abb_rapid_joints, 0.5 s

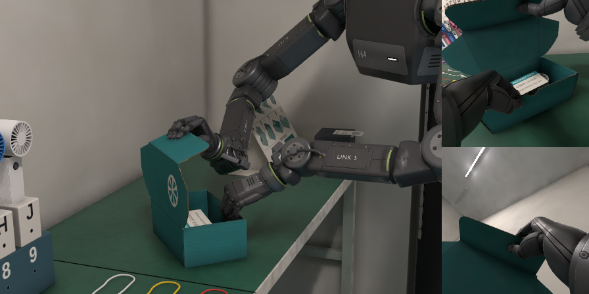R joints 44 32 -86 80 -101 -64 154, 580 -54 1029, 87 49 -8, 9 1 100, 0, tips 13 37 104, 17 45 105, 2 44 105, -11 42 103, -24 43 92. L joints 26 31 -61 100 7 -40 78, 497 17 876, 11 -50 -86, -99 2 -14, 0, tips 13 -33 104, 18 -41 105, 4 -41 105, -9 -40 103, -23 -40 92. Torso joints 829. Base. Camera 1061 1322 1369, -37 -90 -24, -92 39 -1
T_ROB_R: MoveAbsJ [43.6,32.1,-86.3,80.4,-101.2,-64.3,154.3], vmax, fine, tool0;
T_ROB_R: g_MoveTo 0.0;
T_ROB_R: Set_thumb [13.2,36.6,103.7];
T_ROB_R: Set_index [17.0,45.1,105.3];
T_ROB_R: Set_middle [2.2,43.8,104.6];
T_ROB_R: Set_ring [-11.3,42.0,102.7];
T_ROB_R: Set_little [-23.7,42.6,92.2];
T_ROB_L: MoveAbsJ [25.7,31.2,-60.5,100.1,6.6,-40.5,77.7], vmax, fine, tool0;
T_ROB_L: g_MoveTo 0.0;
T_ROB_L: Set_thumb [13.3,-33.0,104.0];
T_ROB_L: Set_index [17.7,-41.4,105.2];
T_ROB_L: Set_middle [3.9,-41.1,104.9];
T_ROB_L: Set_ring [-8.6,-40.2,102.6];
T_ROB_L: Set_little [-23.4,-40.3,92.2];
Set_torso [829.1];
Set_base [0.0,0.0,0.0];

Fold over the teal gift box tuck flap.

T_ROB_R: MoveAbsJ [43.0,30.3,-86.7,76.7,-104.2,-67.8,156.2], vmax, fine, tool0;
T_ROB_R: Set_thumb [16.2,70.6,80.7];
T_ROB_R: Set_index [16.0,22.4,93.3];
T_ROB_R: Set_middle [4.2,35.0,99.5];
T_ROB_R: Set_ring [-9.3,33.0,97.7];
T_ROB_R: Set_little [-22.2,39.8,91.0];
T_ROB_L: MoveAbsJ [25.6,31.1,-60.4,100.2,6.5,-40.8,77.9], vmax, fine, tool0;
T_ROB_L: g_MoveTo 0.2;
T_ROB_L: Set_thumb [17.5,-70.1,79.9];
T_ROB_L: Set_index [15.7,-19.7,93.1];
T_ROB_L: Set_middle [3.6,-33.8,100.6];
T_ROB_L: Set_ring [-9.1,-33.2,98.7];
T_ROB_L: Set_little [-21.6,-38.5,91.2];
